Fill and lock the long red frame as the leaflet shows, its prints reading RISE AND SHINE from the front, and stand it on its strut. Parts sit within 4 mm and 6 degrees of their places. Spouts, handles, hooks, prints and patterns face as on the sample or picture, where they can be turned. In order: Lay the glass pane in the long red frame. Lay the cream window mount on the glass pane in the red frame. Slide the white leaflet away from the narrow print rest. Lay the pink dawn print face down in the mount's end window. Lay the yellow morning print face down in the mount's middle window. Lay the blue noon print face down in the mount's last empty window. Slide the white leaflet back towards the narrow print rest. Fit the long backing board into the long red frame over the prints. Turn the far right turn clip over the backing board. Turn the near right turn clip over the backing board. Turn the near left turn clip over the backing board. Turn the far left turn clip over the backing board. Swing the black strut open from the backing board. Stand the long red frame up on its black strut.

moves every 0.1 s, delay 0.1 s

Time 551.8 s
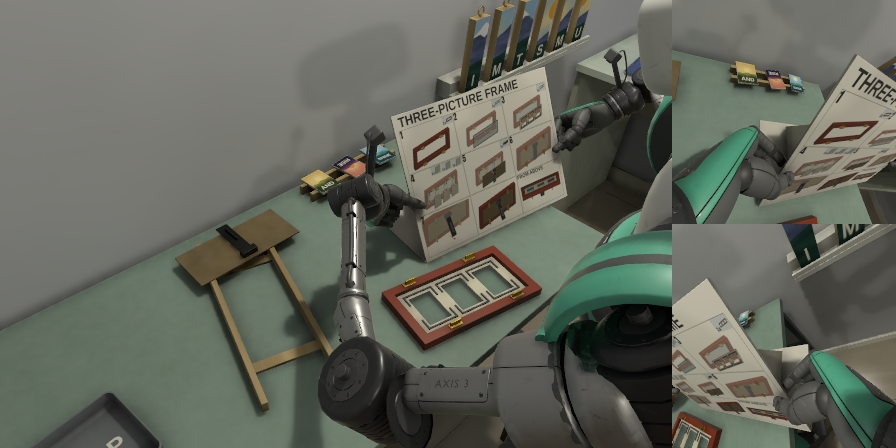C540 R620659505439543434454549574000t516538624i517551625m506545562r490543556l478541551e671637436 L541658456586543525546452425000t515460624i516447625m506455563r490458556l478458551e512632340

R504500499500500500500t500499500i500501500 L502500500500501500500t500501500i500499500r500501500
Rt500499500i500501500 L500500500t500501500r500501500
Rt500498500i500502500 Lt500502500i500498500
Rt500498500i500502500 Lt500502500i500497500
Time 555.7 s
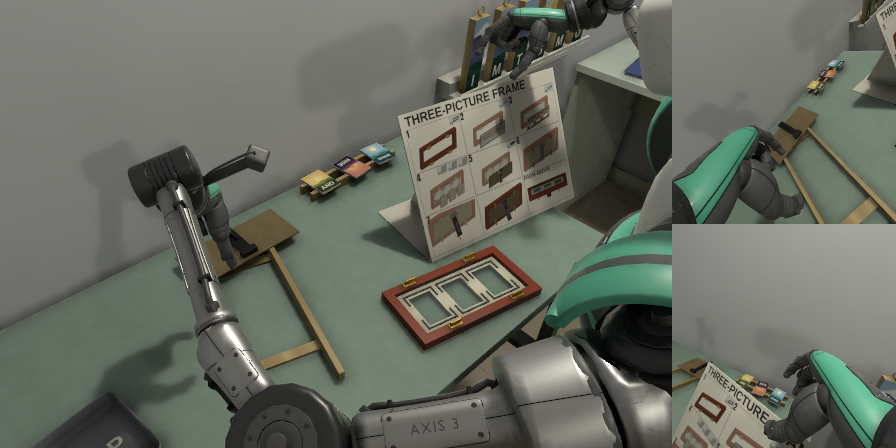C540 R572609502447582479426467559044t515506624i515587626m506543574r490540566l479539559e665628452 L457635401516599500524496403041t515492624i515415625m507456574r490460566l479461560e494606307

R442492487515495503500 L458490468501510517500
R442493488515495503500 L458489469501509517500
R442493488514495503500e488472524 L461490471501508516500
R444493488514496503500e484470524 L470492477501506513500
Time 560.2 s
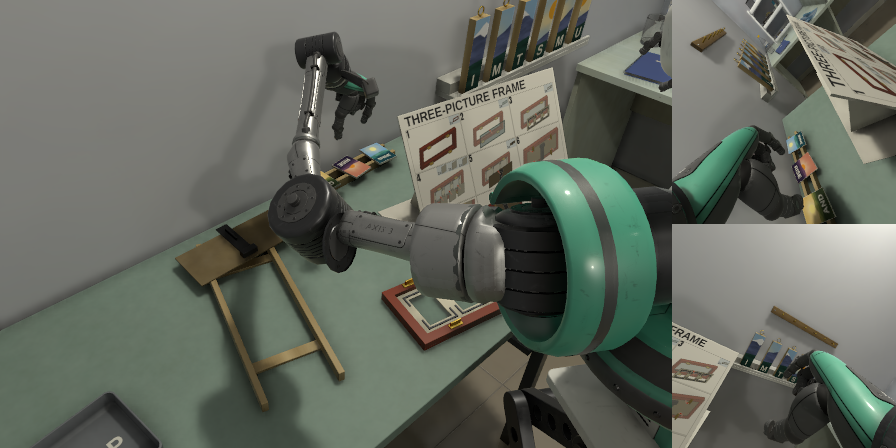C540 R655616504462582542467445577044t515506624i515587626m506543574r490540566l479539559e723625401 L510643495489599512433502425041t515492624i515415625m507456574r490460566l479461560e494619393

R500519499500500500500e501521502 L500518500e499527504
R500519499e502520502 L500519500e499526504
R500519500e501521502 L500519500e498526503
R500518500e501521503 L499518500e498526503
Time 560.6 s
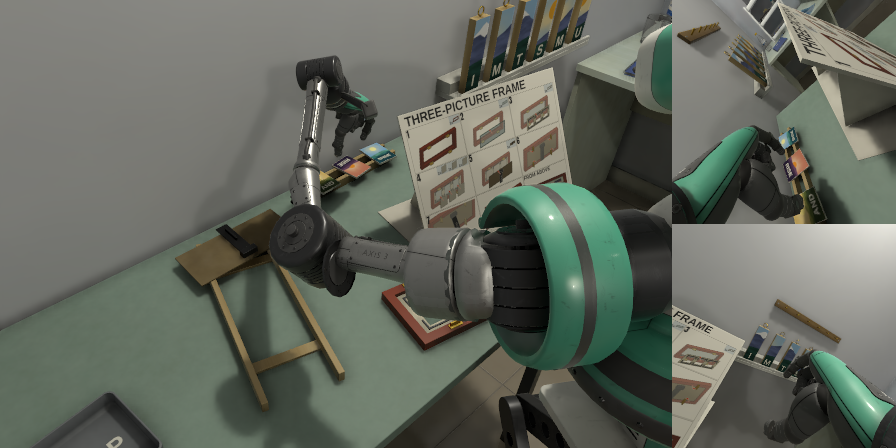C540 R654625504462582542467446577044t515506624i515587626m506543574r490540566l479539559e723635402 L509652495489599513433502425041t515492624i515415625m507456574r490460566l479461560e494631394

R500517500e501522503 L500518499e498526504
R500517500e501522503 L500517499e498526504
R500517499e501523503 L500516499e498526504
R501514498e501523503 L500513499e498526505
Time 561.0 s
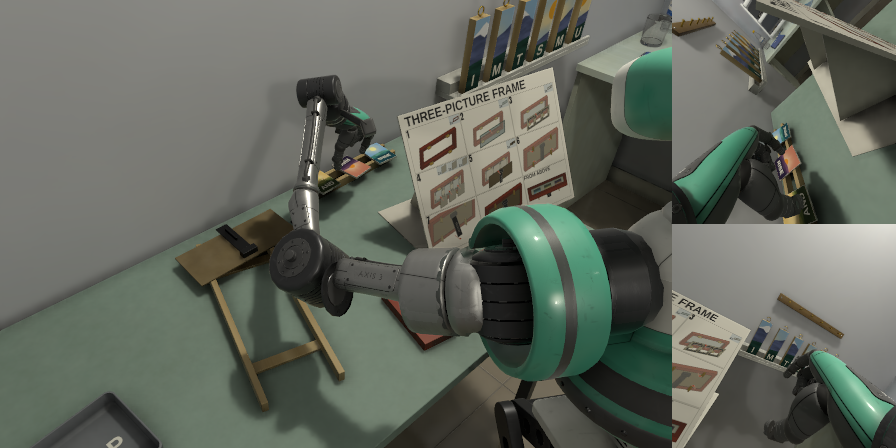C540 R654633504462582542467446577044t515506624i515587626m506543574r490540566l479539559e724645403 L509659495489599513433502425041t515492624i515415625m507456574r490460566l479461560e493643395

R501508498501500500500e501521505 L500508499e498524506
R500500498e500512504 L501500499e500514505
L500497500501500500500
L500497499
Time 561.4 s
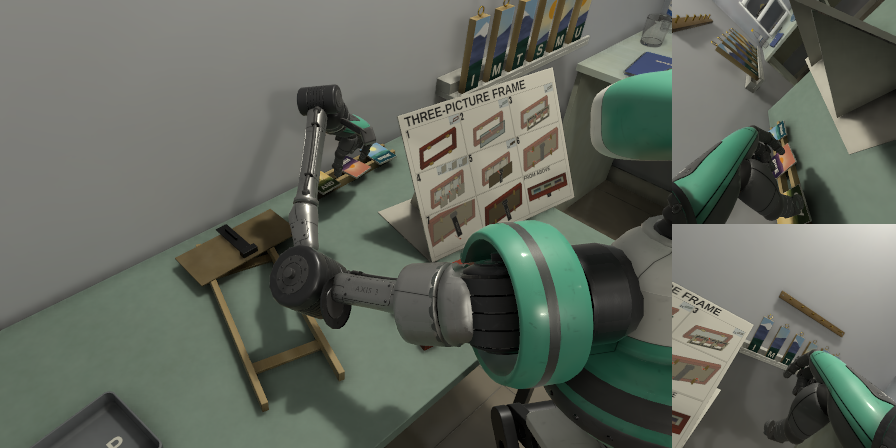C540 R654634504462582543467445577044t515506624i515587626m506543574r490540566l479539559e724650405 L509660495489598514433503425041t515492624i515415625m507456574r490460566l479461560e492649397

hold
hold
L500503510500499502500
L500505521501498504500
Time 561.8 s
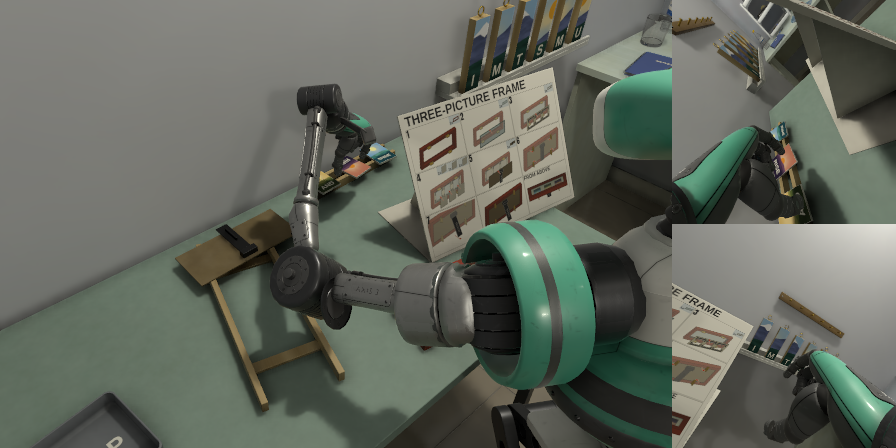C540 R654634503462582543467445577044t515506624i515587626m506543574r490540566l479539559e724650404 L509661496488598514434502425041t515492624i515415625m507456574r490460566l479461560e493649398

L501507533502498505500
L500508541503497507500
L500507537504497506500
L500505526503498505500
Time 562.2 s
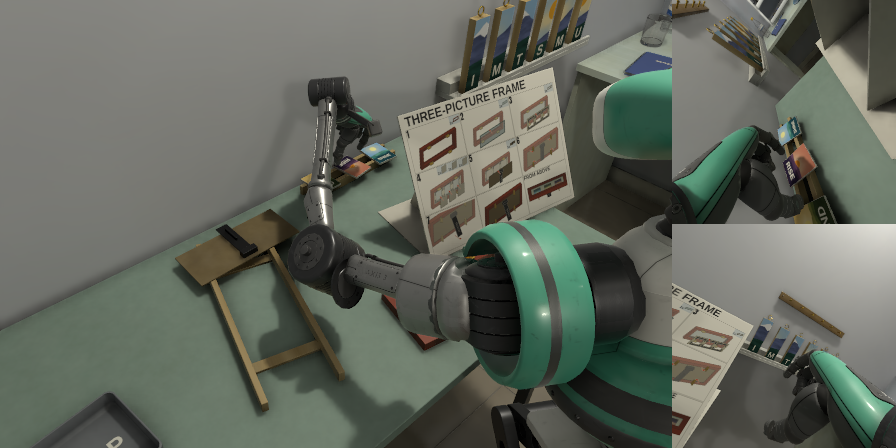C540 R655634504462582543467445577044t515506624i515587626m506543574r490540566l479539559e724650404 L509664512480597516437500423041t515492624i515415625m507456574r490460566l479461560e500647409

L500502513
hold
hold
hold
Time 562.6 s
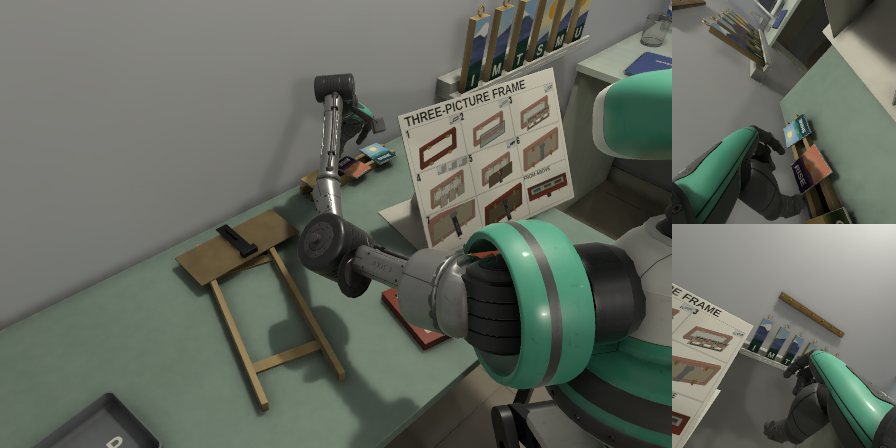C540 R654634503462582543467445577044t515506624i515587626m506543574r490540566l479539559e724650404 L509665515477596517437499422041t515492624i515415625m507456574r490460566l479461560e502646411

L500507500501501500500
L501513500501503500500
L502518500501505499500
L502520500501506499500
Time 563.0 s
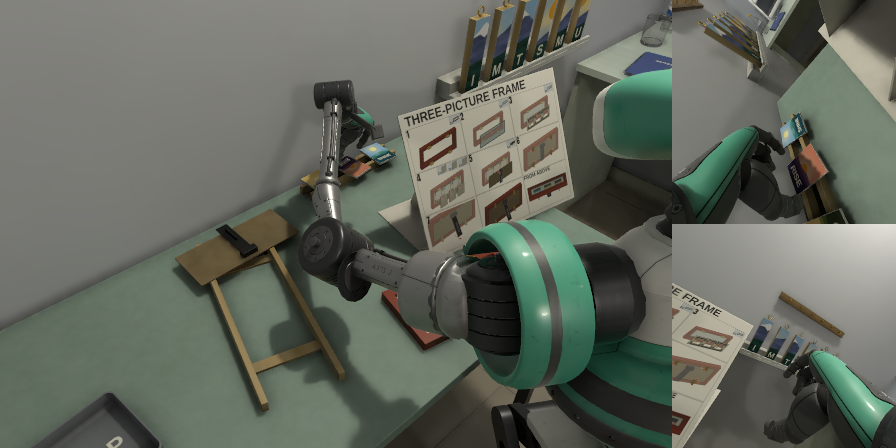C540 R655634503462582543467445577044t515506624i515587626m506543574r490540566l479539559e724650404 L510669515478596519434500425041t515492624i515415625m507456574r490460566l479461560e502648410

L502519500501504500500
L501515500500502500500
L501510500500501500500
L500507500
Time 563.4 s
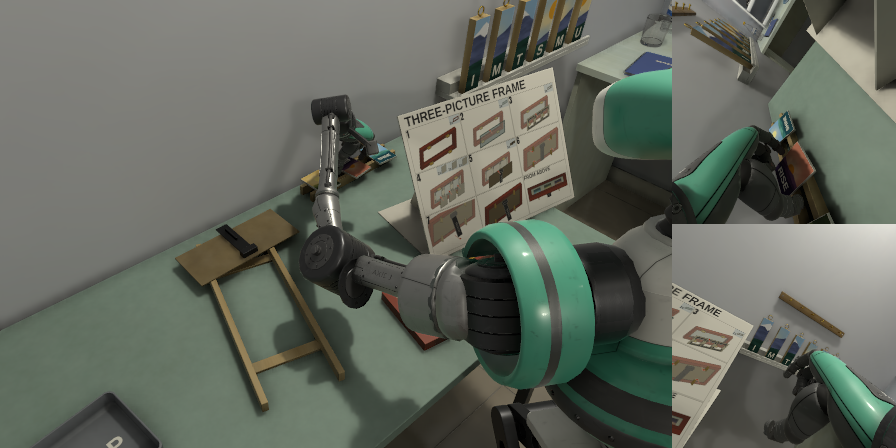C540 R655634503462582543467445577044t515506624i515587626m506543574r490540566l479539559e724650404 L510676515479596521431501428041t515492624i515415625m507456574r490460566l479461560e503651409

hold
L500501500
Lt500496500i500503500
Lt500490500i500509500
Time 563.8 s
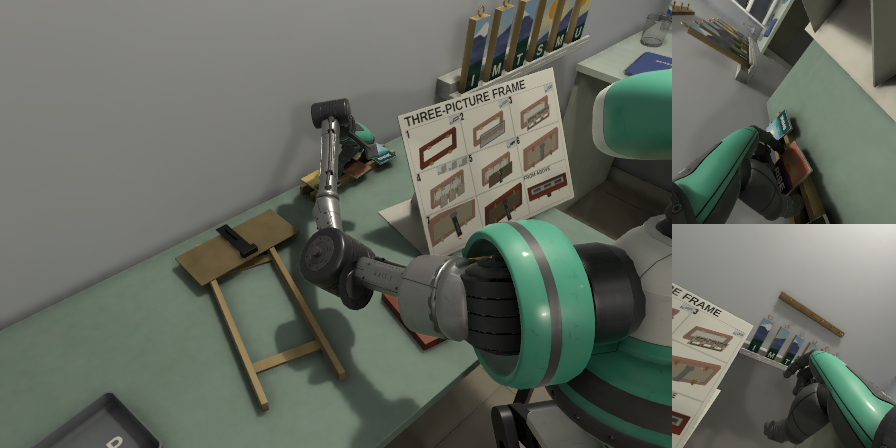C540 R655634503462582543467445577044t515506624i515587626m506543574r490540566l479539559e724650404 L510677515479596521431501428040t515491624i515416625m507456574r490460566l479461560e503651409

Lt500497500i500503500
Lt500494500i500506500m500500498r500499499l500499499
Lt501490499i501510499m500500497r500500497l500500497
Lt501489499i501511499m500500497l501500497
Lt501488499i501511499m500500497r500500497l501500497
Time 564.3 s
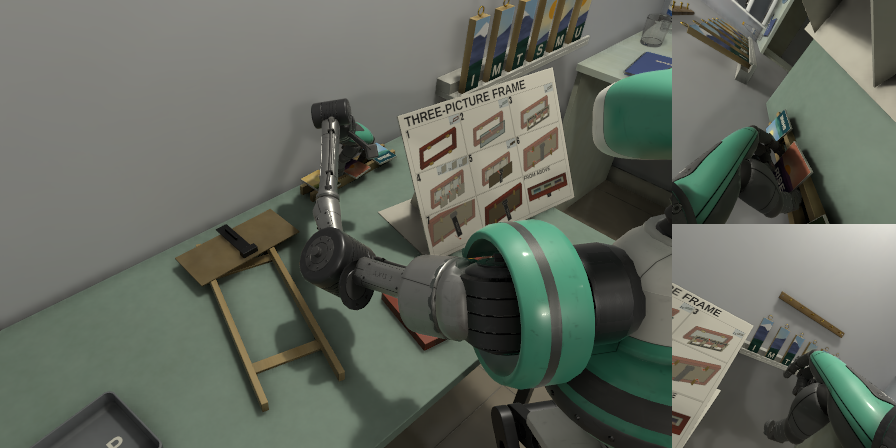C540 R655635503462582543467445577044t515506624i515587626m506543574r490540566l479539559e724650404 L510677515479596521431501428032t515485624i515421625m507456572r490460564l479461558e503651409

Lt500488499i500512499m500500497r500500497l501499497
Lm500500497r500500497
Lm500500497r500500497l500500498
Lm500500497r500500497l500500498
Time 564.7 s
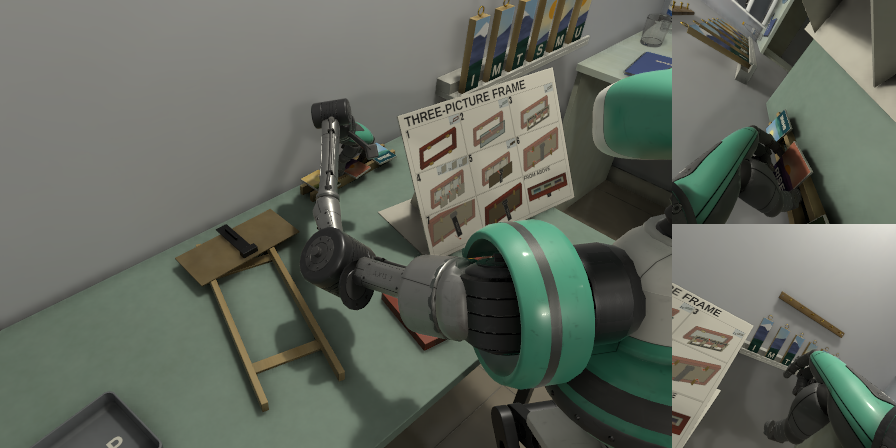C540 R655635503462582543467445577044t515506624i515587626m506543574r490540566l479539559e724650404 L510677515479596521431501428031t515485625i514422625m507456568r490460561l479460555e503651409

R499499500 L500499499
R491496499502498503500 L500495499i502512498m500500497r500499498l500499498
R482491499503495506500 L501490499
R469485498505492509500 L503482497500501499500
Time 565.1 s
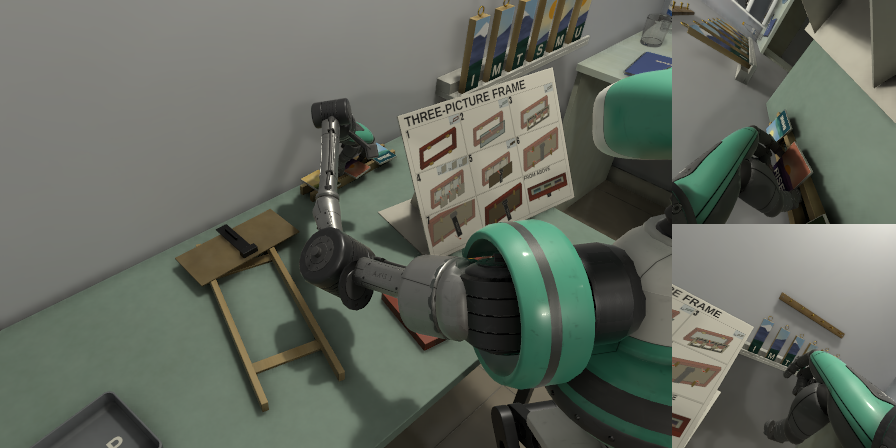C540 R652633503459580543467443575044t515506624i515587626m506543574r490540566l479539559e723651406 L510676515479596521431501428031t515485625i515422625m507456565r491460558l479460552e502651409

R458480498507490511500 L505475495501501497500m500499498r499499499l500499499
R452477497508489513500 L509468493503503491500
R451476497508488515500 L514463492504506485500
R450477498509488515500 L517460491505508480500i501511499r500498499
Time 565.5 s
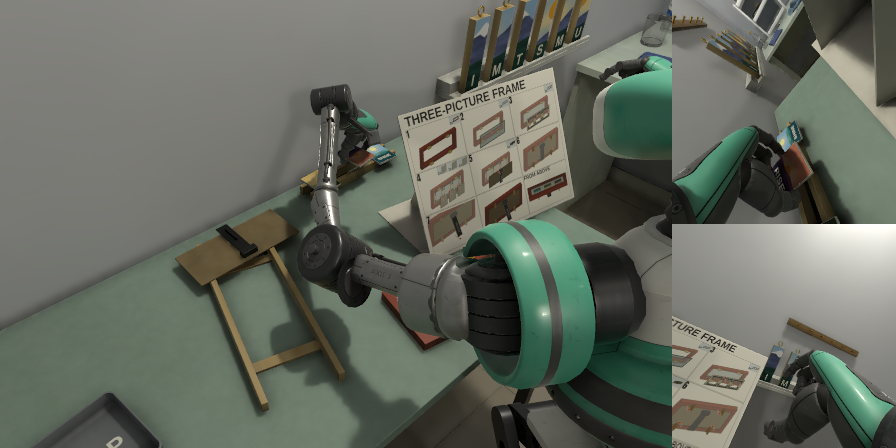C540 R633624503440567543468430564044t515506624i515587626m506543574r490540566l479539559e715657415 L514664513489596524429510431032t515485625i515422625m507455563r490459557l478458551e501649409

R450477498509488515500 L519459491507509476500
R449477498508487515500 L520460491507510475500
R449477498508488515500 L520460492507510474500
R450477498509488515500 L521460492507510474500
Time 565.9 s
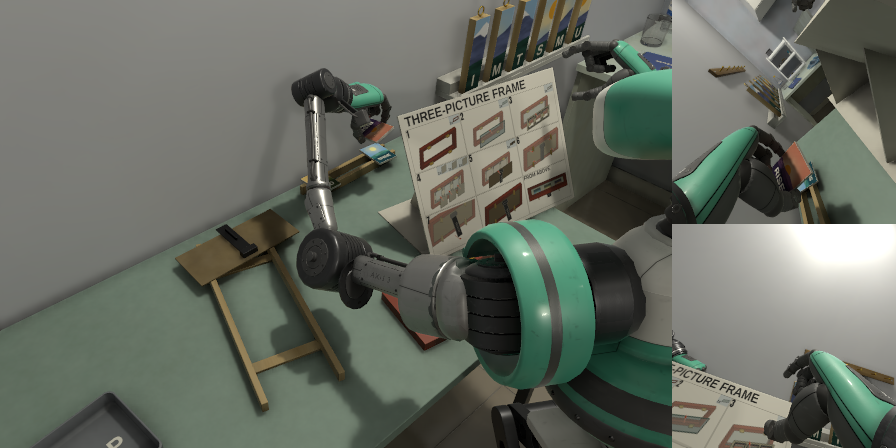C540 R609614502419546536474417549044t515506624i515587626m506543574r490540566l479539559e699664427 L524646509526591533429541443032t515485625i515422625m507455562r490457556l478458551e503651410

R450478498509488514500 L520460492507510475500
R450478499508488514500 L520461492507510475500
R450478499508488515500 L521461492507510474500e513506507
R451478499508489514500 L522462493507510474500
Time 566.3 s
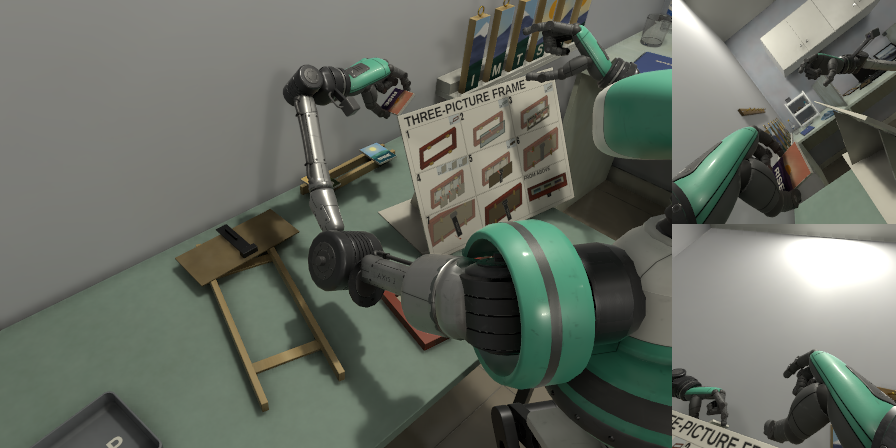C540 R587603501406524524485407533044t515506624i515587626m506543574r490540566l479539559e676668436 L534628506563569535444572459032t515485625i515422625m507455562r490457556l478458551e508653413

R453480499508490513500e436501508 L522462493507510474500
R463484498506492511500e454495506 L523463493507510475500
R476489499504495507500e471494504 L523462493508510475500
R489494499502498503500e486496502 L523462493507509475500
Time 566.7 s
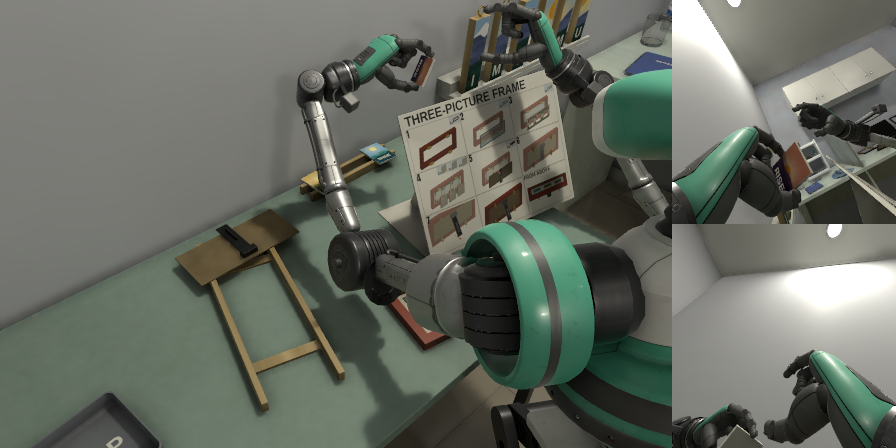C540 R568595500401505512498403523044t515506624i515587626m506543574r490540566l479539559e655667439 L545610503589536529471592474032t515485625i515422625m507455562r490457556l478458551e517656418

Re496499500 L522466494506509477500
R501500500500500501500 L518474495505507482500e520504507
R501500500 L512482497504505487500e510503503
L506491498e504502501
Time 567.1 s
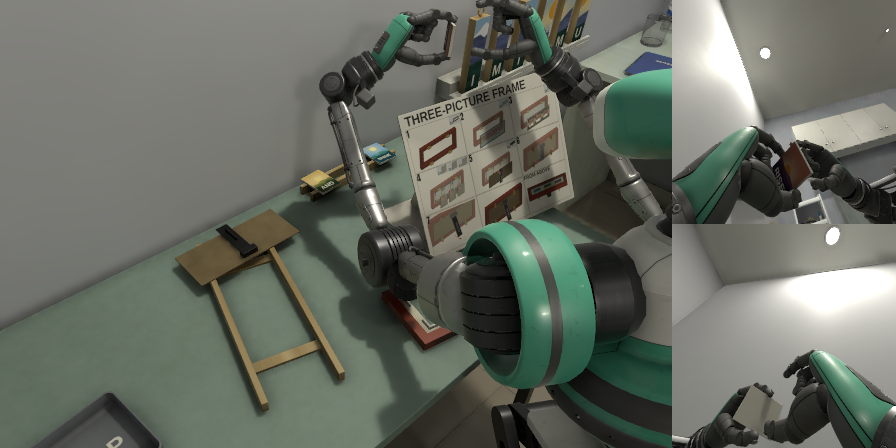C540 R567594500401502510500402522044t515506624i515587626m506543574r490540566l479539559e653667439 L554595500598505520498599485032t515485625i515422625m507455562r490457556l478458551e526658421

Le501500500
hold
L500500500500500499500
hold
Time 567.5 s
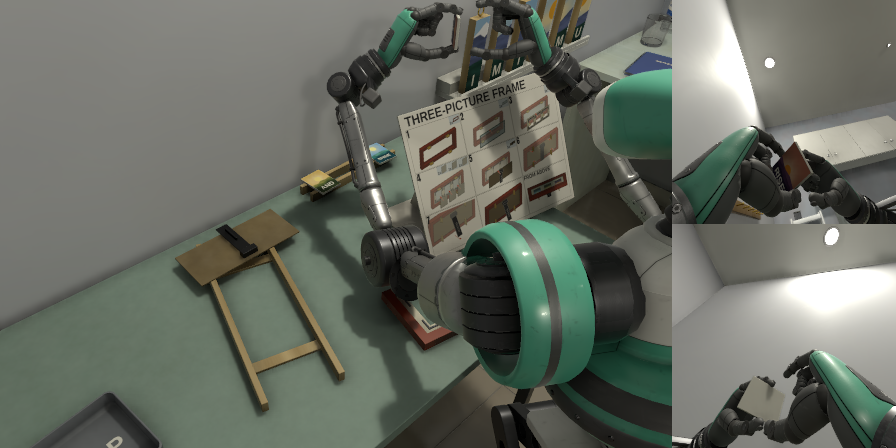C540 R566594500401502510500402522044t515506624i515587626m506543574r490540566l479539559e653667439 L554593500598502519501599486032t515485625i515422625m507455562r490457556l478458551e526658421

R499500499 L500500500500500500500
R496499496501500499500
R492499491502500498500
R488498488502500498500
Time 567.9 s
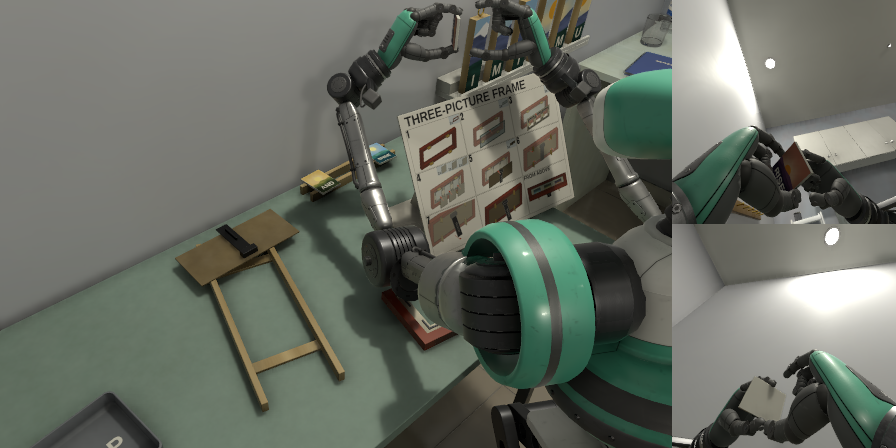C540 R565594499401503510499402521044t515506624i515587626m506543574r490540566l479539559e653667439 L554594500598501519502599486032t515485625i515422625m507455562r490457556l478458551e526658421

R485499488502499498500
R486499492
R488500497 Lt502488498
R491500499
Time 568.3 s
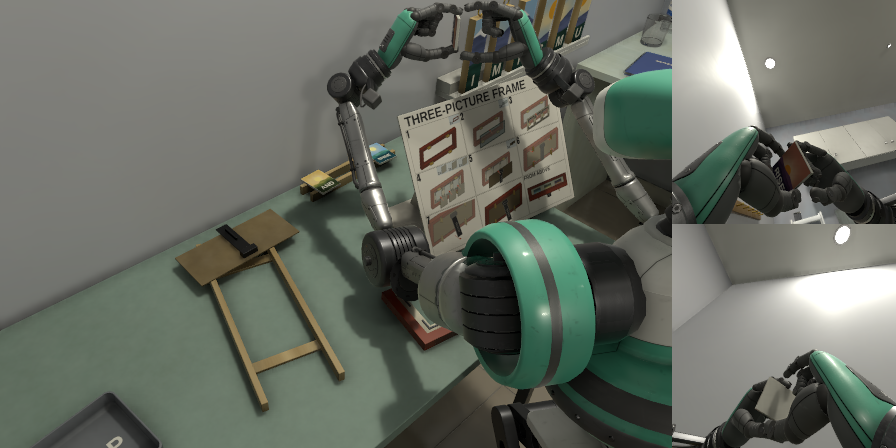C540 R559593495401505510497402519044t515506624i515587626m506543574r490540566l479539559e651666439 L554594500598501519502599486032t515485625i515422625m507455562r490457556l478458551e526658421

R493500500e498498502
hold
hold
hold
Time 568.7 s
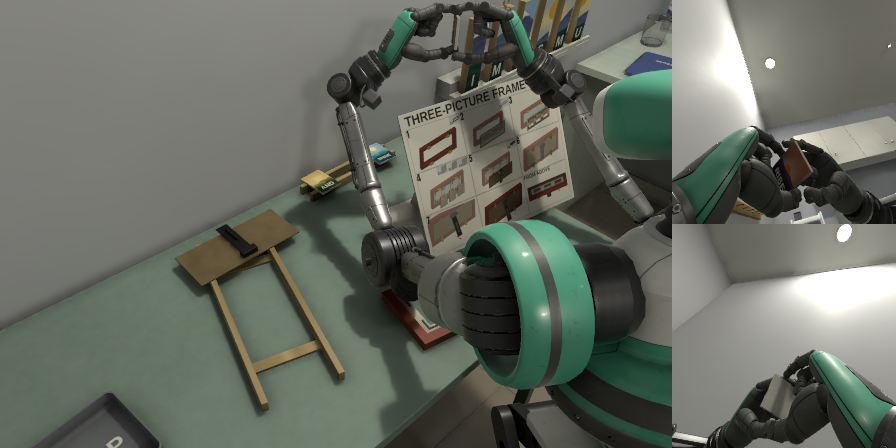C540 R557594495401505510497402519044t515506624i515587626m506543574r490540566l479539559e650665439 L554594500598501519502599486032t516485624i515422625m507455562r490457556l478458551e526659421

Rt500506500i500495500
Rt500512500i500490500
Rt500512500i500489500
Rt500501500i500498500
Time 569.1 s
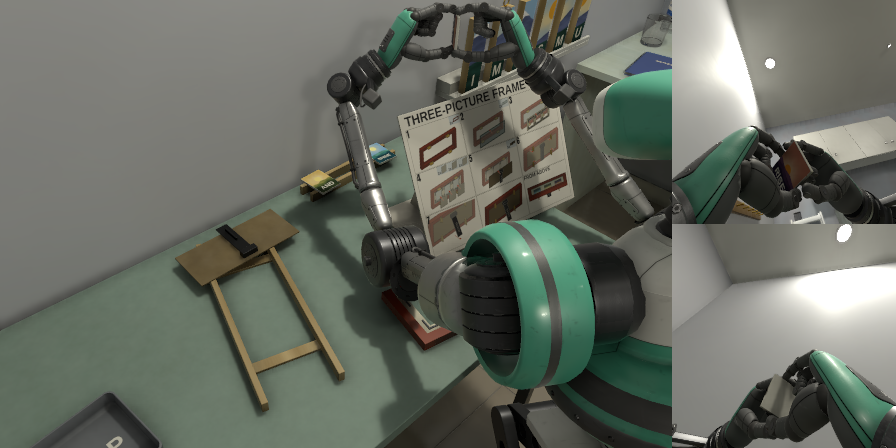C540 R557594495401505510497402519032t515515625i515580626m506543574r490540566l479539559e650665439 L554594500598501519502599486032t516485624i515422625m507455562r490457556l478458551e526659421

Rt501504499i501495499m500500499r500500499l500500499
Rt501508499i501491499m500500497r500500497l501500497
Rt501510499i501490499
Rt500512499i500488499m500500497r500500497l501501497
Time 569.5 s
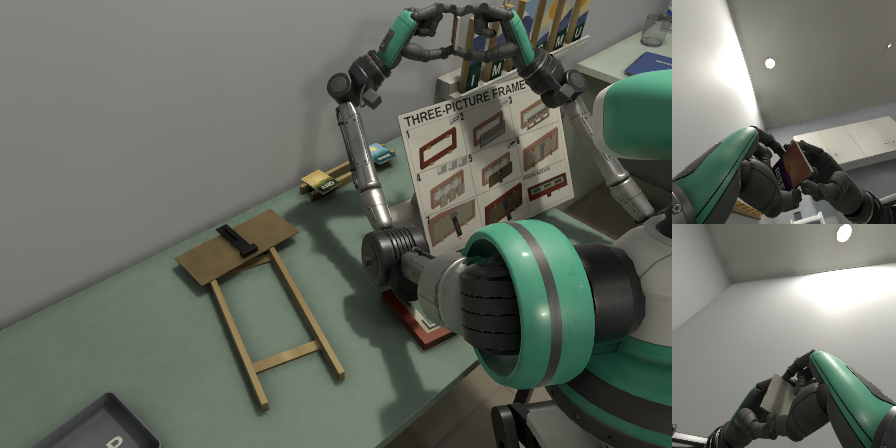C540 R557594495401505510497402519031t515515624i515579625m506543571r490540563l479539557e650665439 L554594500598501519502599486032t516485624i515422626m507455562r490457556l478458551e526659421

Ri501488499m500500497r500500497l501500498
Rm500500497l500500498
Ri501488498m500500497r500500497l500500498
Rt500500499i500499500m500500499r500500499l500500499
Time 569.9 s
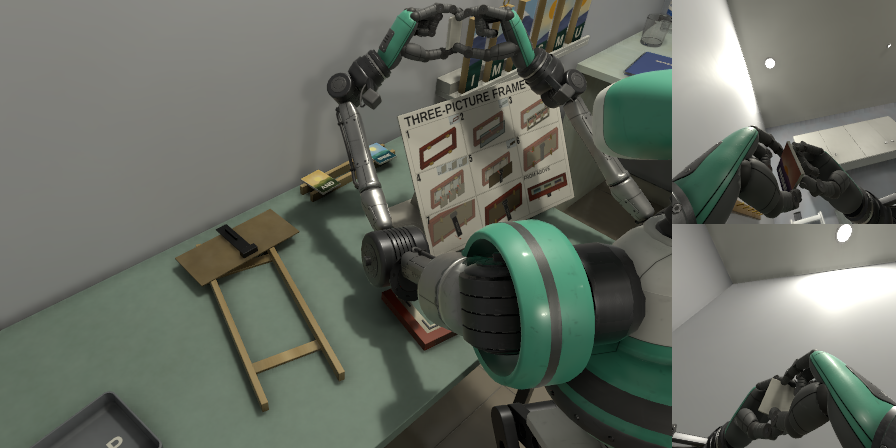C540 R557594495401505510497402519021t515522624i516573625m506543568r491540560l479539554e650665439 L554594500598501519502599486032t516485624i515422626m507455562r490457556l478458551e526659421

Rt500495500i499505500m500500502r500500502l500500501
Rt500494501i499507501r500500502 Lt500488499
Rt500493501
Rt500495500i500505500
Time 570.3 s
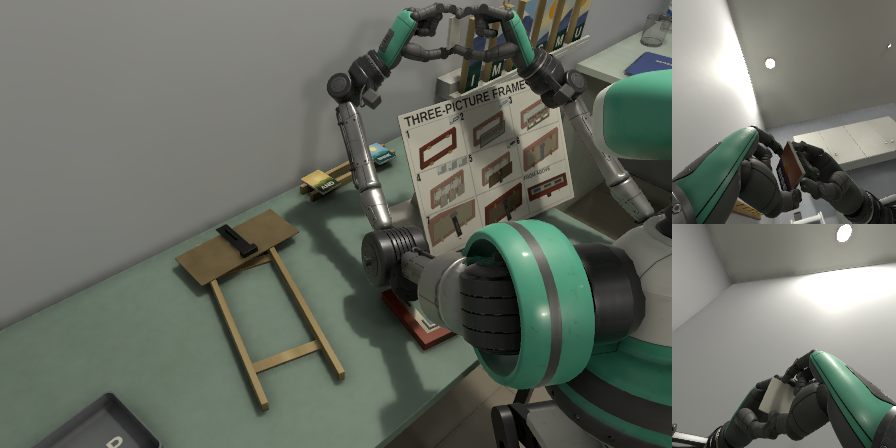C540 R557594495401505510497402519030t515516625i515579626m506543570r491540561l479539555e650665439 L554594500598501519502599486032t515485624i515422626m507455562r490457556l478458551e526659421

Rt500496500i500504500
Rt500496500i500504500
Ri500502500m500500502r500500502l500500502
Rm500500503
Rm500500503
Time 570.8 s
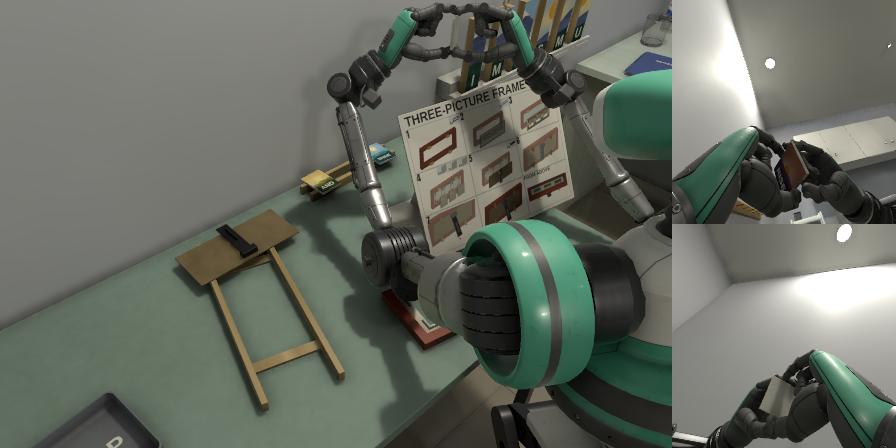C540 R557594495401505510497402519037t515511625i515583626m506543571r491540562l479539556e650665439 L554594500598501519502599486032t515485624i515422626m507455562r490457556l478458551e526659421

R499499500m500500502r499500502l500500502
R498499500m500500502
R497500500r500500502l500500502
R496500500
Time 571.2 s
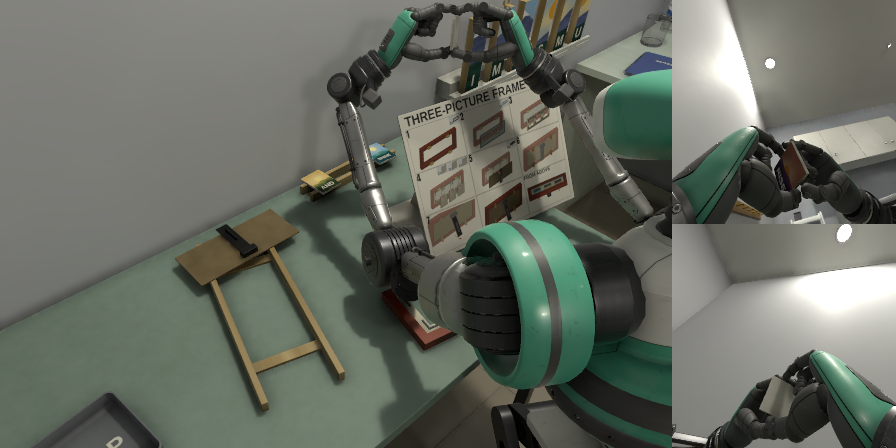C540 R556593495401505510497402519037t515511624i515583626m506543574r490540565l478539558e649665439 L554594500598501519502599486032t515485624i515422626m507455562r490457556l478458551e526659421

hold
Ri500499500
Rt500502500i500498500
Rt500505500i500495500
hold
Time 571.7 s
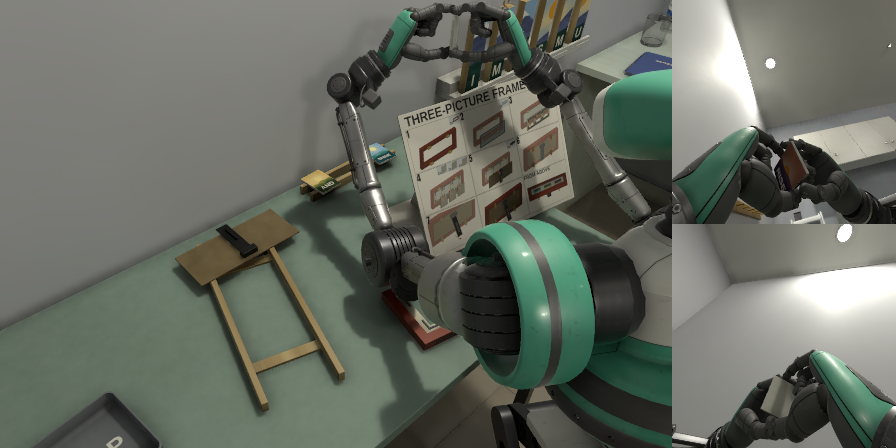C540 R556593495401505510497402518036t515512625i515583626m506543574r491540566l478539559e649665439 L554594500598501519502599485032t515485624i515422625m507455562r490457556l478458551e526659421

Rt500504500
Rt500498500
Rt500503499i500495499m500500499
Rt500508499i500491499m500500497r500501498l501500498
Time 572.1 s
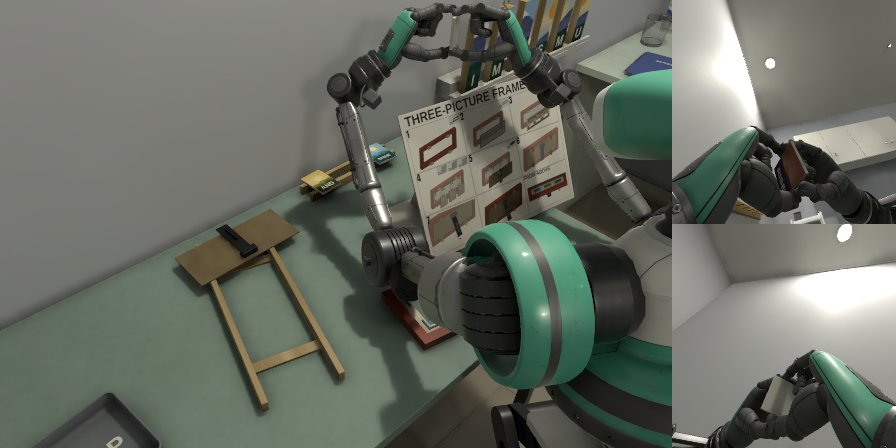C540 R555594495401505510497402519034t515513625i515580626m506543574r491540566l478539559e649665439 L554594500598501519502599485032t515485624i515422626m507455562r490457556l478458551e526659421

Rt501512499i501488499r500500497
Ri501489499m500500497l501500497
Rt501512499i501488499m500500497r500500497
Ri501488498m500500497r500500497l500500498
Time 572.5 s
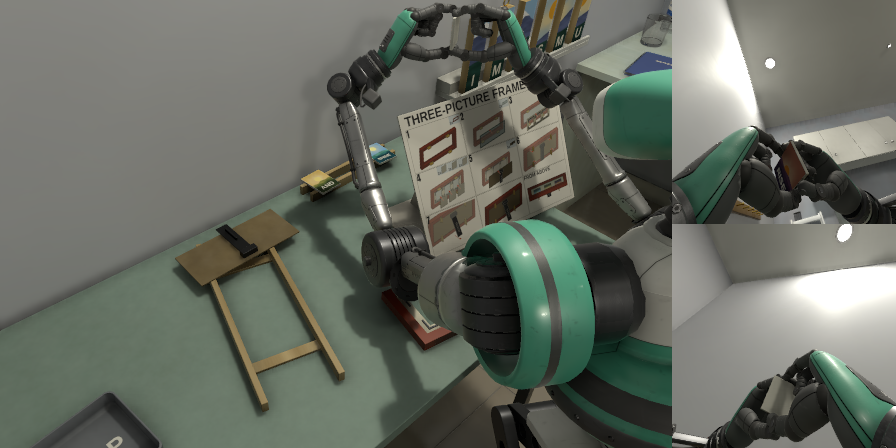C540 R555594495401505510497402519031t515515624i515578626m506543570r491540562l479539556e649665439 L554594500598501519502599486032t515485624i515422626m507455562r490457556l478458551e526659421

Rm500500497l500500498
Rm500500497r499500497l500500498
Lt500491499i500509499
Rm500500497r500501497l500501498 Lt500497500i500503500
Lt500501500i500499500
Lt500501500
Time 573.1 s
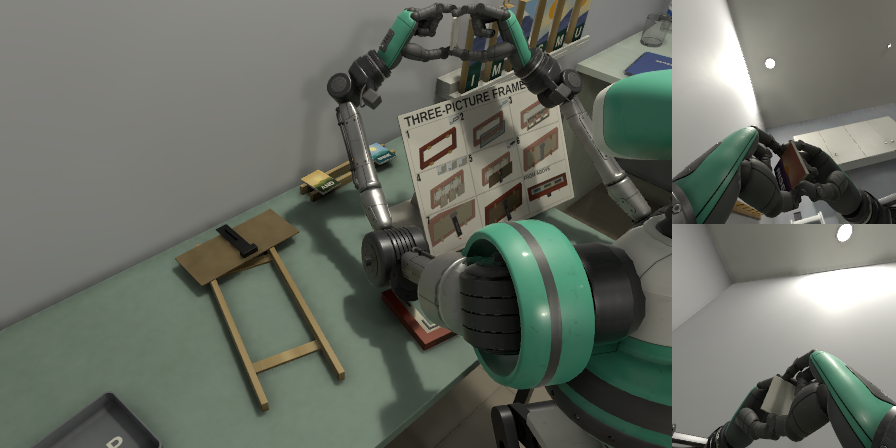C540 R555594496401505510497402519031t515514624i515578625m506543565r490541557l479540553e649665440 L554594500598501519502599486034t515487625i515421626m507455562r490457556l478458551e526659421

Rm500501498r499501499l500501498 Lt500502500i500498500
Lt500502500i500498500
Lt500505500i500494500m500500502r500501501l500501501
Rm500501499r500502499 Lt500505500i500494500m500501506r500501502l501502503
Lm500502507r500502506l500502505
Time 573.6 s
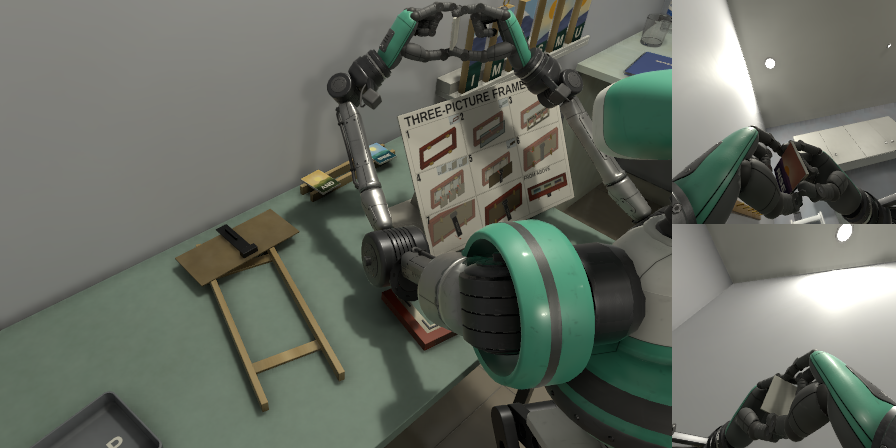C540 R555594496401505510497402519032t515514624i515578625m506545563r490542556l478541551e649665440 L554594500598501519502599486041t515491625i515415626m507456565r490458557l478459552e526659421

Lm500501507r500501504
L499500499m500500506r500503504
R502499499 L495499498r500502503l501500502
R505500498 L489500497500500501500r500501503
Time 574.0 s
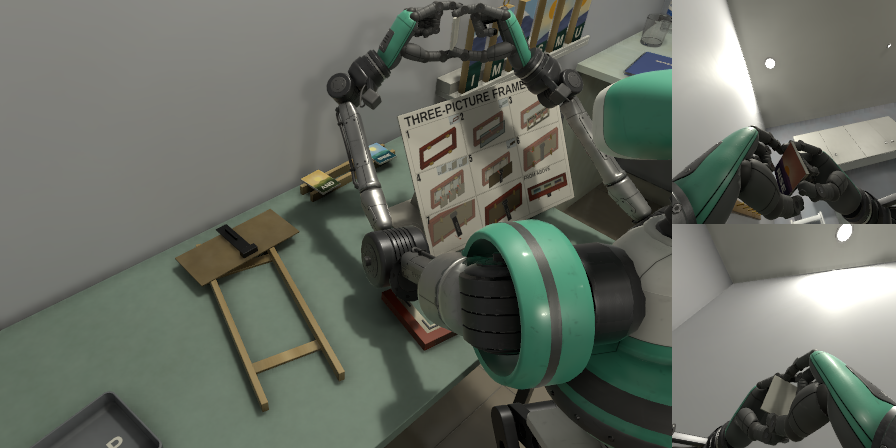C540 R556593495401505510497402519032t515514624i515578625m506545562r490543556l478541551e649665440 L553594500598501519502599486043t515493625i515414626m507457573r490461563l478461556e526659421

R507505492501499497500 L481503497499498504500l501500502
R506510484502497494500 L475508496498496509500l500500502
R503518473502493489500 L471516497496494516500r500499501
R499527463503490484500e538494505 L470524498494492522500r500499501
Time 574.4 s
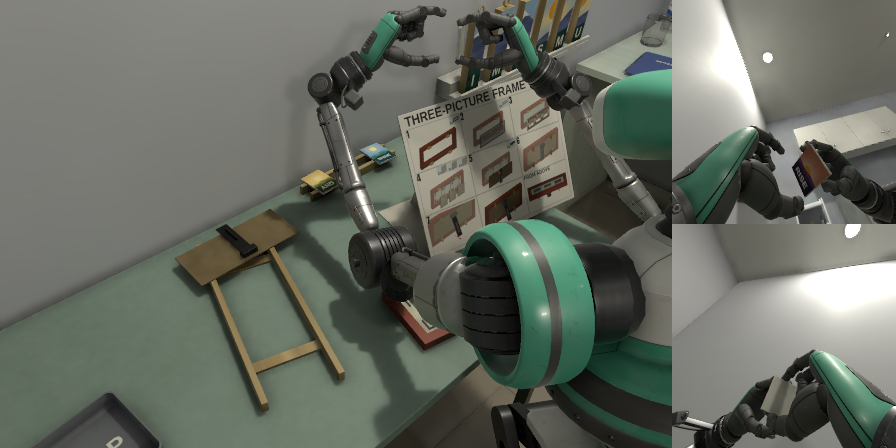C540 R558599488401514505487402516032t515514624i515578625m506545562r490543556l478541551e657666440 L543598499596515524489598482043t515493625i515414626m507456574r490461565l479461559e518656418

R496532457503489481500e538490505 L470529499493491526500r500499501l500500501
R496534455503488481500e531489504 L470530499493491527500
R495535454504487480500 L470530500493490528500r500500501
R494535454504487480500 L470531500493490528500
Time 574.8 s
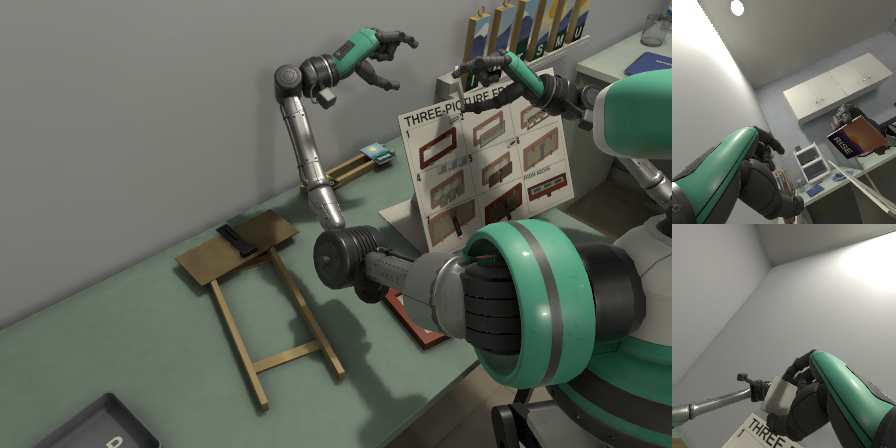C540 R556615469410542490457410507032t515514624i515578625m506545562r490543556l478541551e671662441 L529613499578554533456584468043t515493625i515414626m507456574r490460566l478461560e505650412

R494534454503488480500 L471531500493490527500
R494535454503488480500 L472531501493490527500
R493535455504488480500 L472531501493490528500
R492536455504487479500 L472531501493490528500e485488487
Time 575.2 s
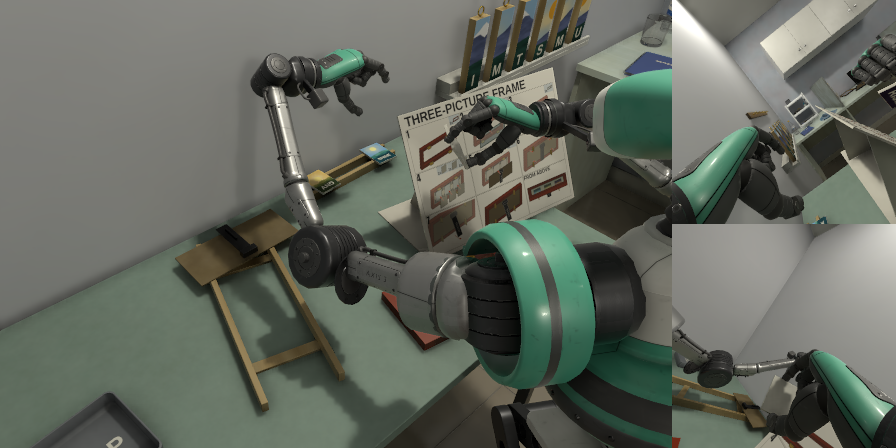C540 R554631448429567478433426493032t515514624i515578625m506545562r490543556l478541551e675657444 L515628500544583534432556452043t515493625i515414626m507456574r490460566l478461560e497645406

R489537456504487478500 L472532501493490527500e487490488
R487538457504486477500 L472532502493490527500e490493490
R485539459504486477500 L473533502493490527500e493495492
R484540460504486477500e463480510 L475531502494491525500e495497493
